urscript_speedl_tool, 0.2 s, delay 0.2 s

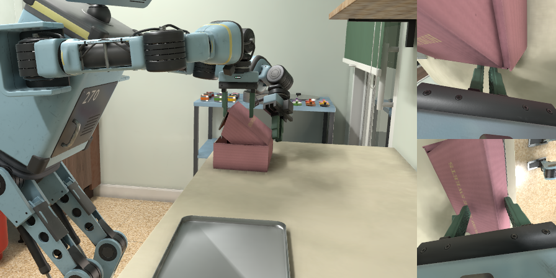R 91 206 1333, 2 100 1, -99 2 17, 65. L 216 284 1378, -9 80 -59, 60 52 61, 11. Base. Camera 1168, 0 21 98, 100 -2 0

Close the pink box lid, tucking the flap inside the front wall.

speedl(in_tool([0.005, 0.018, 0.056, 0.34, 0.03, -0.04]), a=5) # right
rq_move(104) # right
speedl(in_tool([0.000, 0.000, 0.000, 0.00, 0.00, 0.00]), a=5) # left
rq_move(228) # left
set_base([0.000, 0.000, 0.00])
